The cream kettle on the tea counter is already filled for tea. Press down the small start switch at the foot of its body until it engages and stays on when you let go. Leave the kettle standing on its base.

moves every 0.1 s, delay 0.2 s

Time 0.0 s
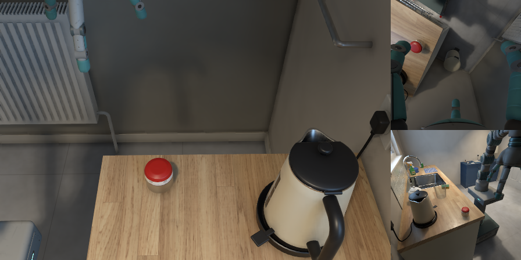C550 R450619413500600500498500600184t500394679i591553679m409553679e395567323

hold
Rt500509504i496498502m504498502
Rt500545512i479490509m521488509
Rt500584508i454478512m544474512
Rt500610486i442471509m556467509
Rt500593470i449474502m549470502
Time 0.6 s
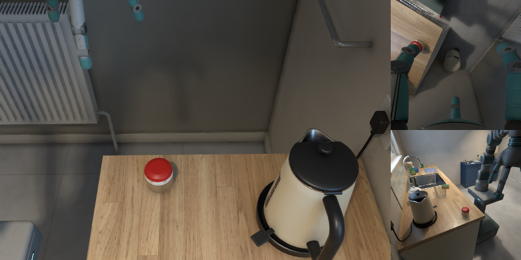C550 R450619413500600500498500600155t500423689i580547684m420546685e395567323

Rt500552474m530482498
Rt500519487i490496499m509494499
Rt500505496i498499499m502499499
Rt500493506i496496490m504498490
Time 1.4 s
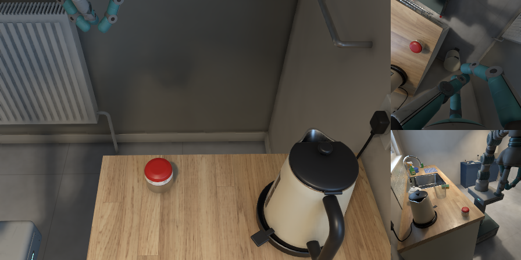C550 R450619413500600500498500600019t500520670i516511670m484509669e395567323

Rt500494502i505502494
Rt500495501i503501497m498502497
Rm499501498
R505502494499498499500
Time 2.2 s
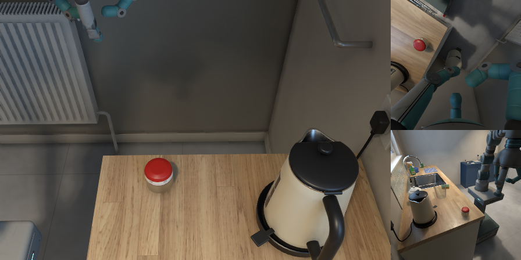C550 R454621409502600497492503600019t500500679i525514632m475514632e395567322

R534514463491487494500
R534515463491487494500
R534515463491487494500
R535515463491487494500
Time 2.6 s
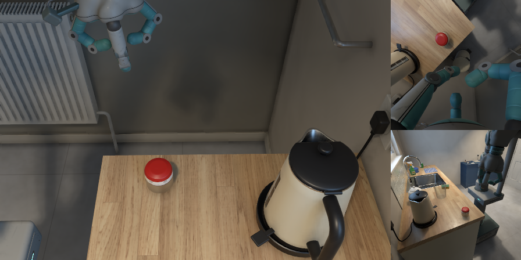C550 R470627393512598487474516595019t500500679i525514632m475514632e396566318

R534516464491487494500
R534517464492487494500
R534518464492487494500
R534518464491487493500
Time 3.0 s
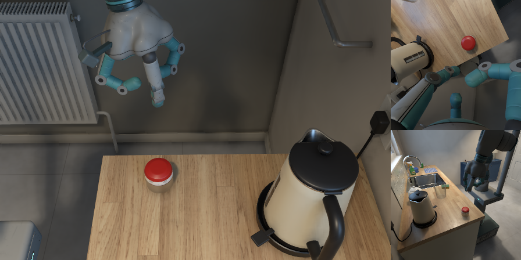C550 R485634377523595478458530586019t500500679i525514632m475514632e396565314

R534518464491487493500
R534519465492487493500
R534521465492487493500
R534523466492487494500
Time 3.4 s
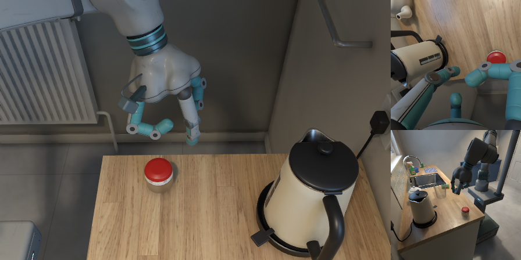C550 R503643359537588472444546570019t500500679i525514632m475514632e396565309

R533523467491487494500
R533526468491487493500
R532529470492487493500
R529531474493488494500
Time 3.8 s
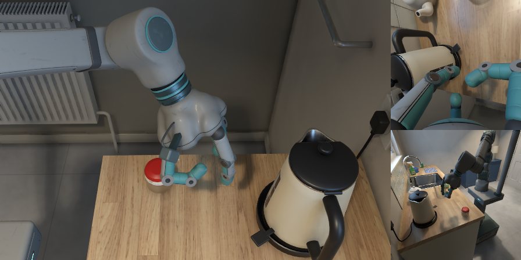C550 R518654344550581469437558551019t500500679i525514632m475514632e398566307

R525531480493488494500
R518529487494490495500
R511524494496493496500
R506516499498496497500
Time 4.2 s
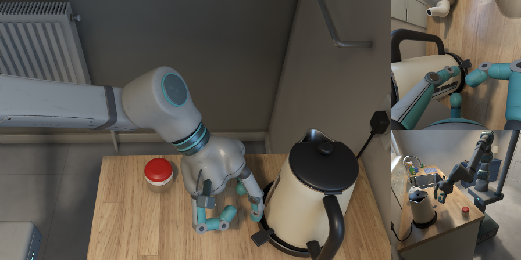C550 R530667335560574471434567533019t500500679i525514632m475514632e402568307

hold
R500500500500499499500
hold
R500500500
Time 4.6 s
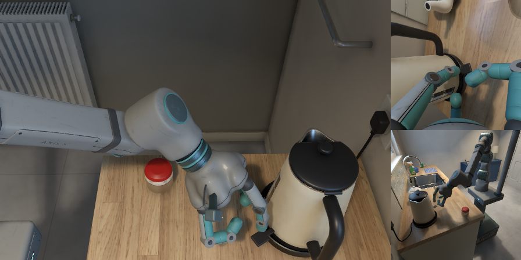C550 R531671335563572471434569530019t500500679i525514632m475514632e403569308

R501506500
R502515499
R502520498
R501520499
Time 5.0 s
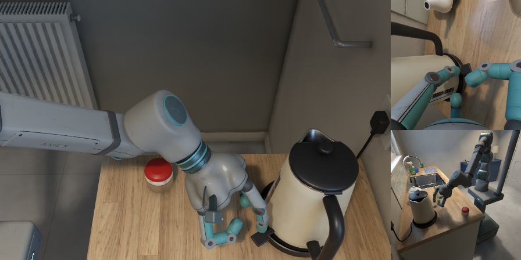C550 R532674334563572471434570529019t500500679i525514632m475514632e405569308

R501517500
R500515500
R500512500
R500509500
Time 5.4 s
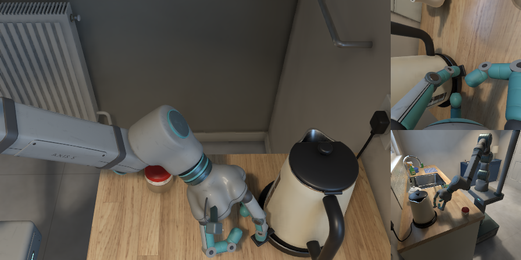C550 R532682334563572471434570529019t500500679i525514632m475514632e408571310

R499509499
R500507499t500501500
hold
hold
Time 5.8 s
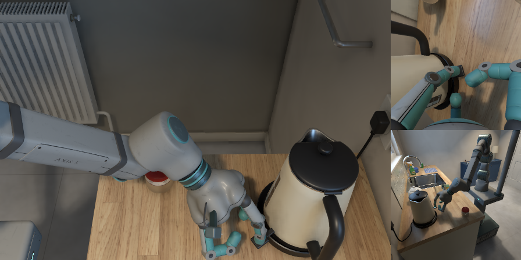C550 R532684334564572472435570530019t500500679i525514632m475514632e409572310

R500495499
R499485499
R498471499
R495462497
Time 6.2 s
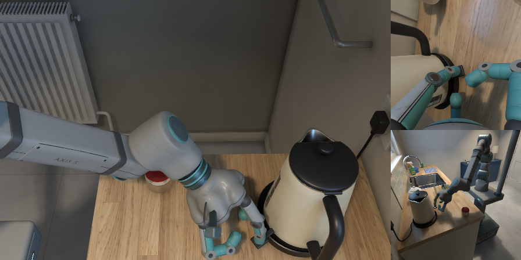C550 R532681334564572472435570529019t500500679i525514632m475514632e408571310

R491456495
R488455494
R486458493
R486464492
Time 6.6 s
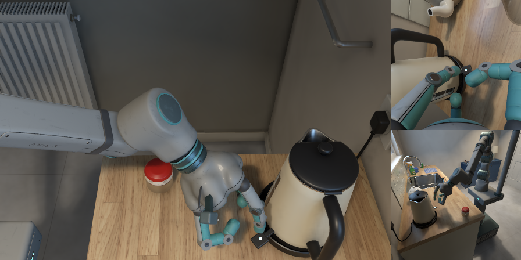C550 R529666332564572472435570529019t500500679i525514632m475514632e401568305

R488474493
R491482496
R496491498
R499497499
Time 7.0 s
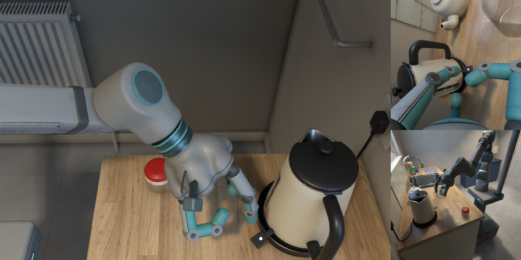C550 R523651329564572472434570529019t500500679i525514632m475514632e389564298

hold
hold
hold
hold
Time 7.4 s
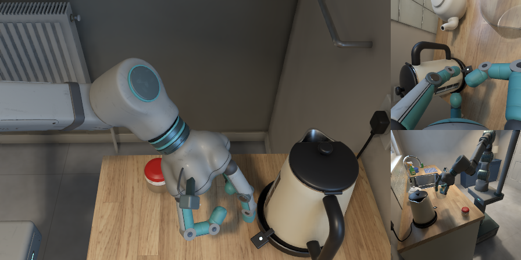C550 R523650329563572472434570529019t500500679i525514632m475514632e389564298

hold
hold
hold
hold
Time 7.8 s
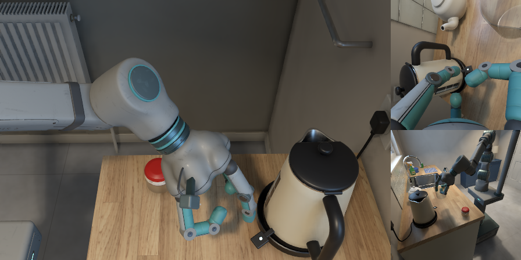C550 R523650329563572472434570529019t500500679i525514632m475514632e389564298

hold
hold
hold
hold
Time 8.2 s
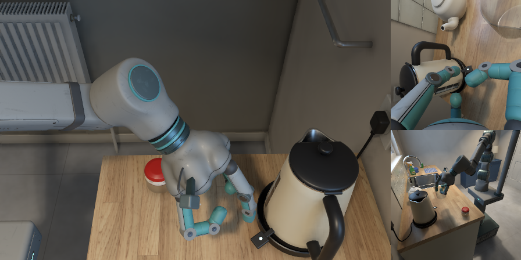C550 R523650329563572472434570529019t500500679i525514632m475514632e389564298

done
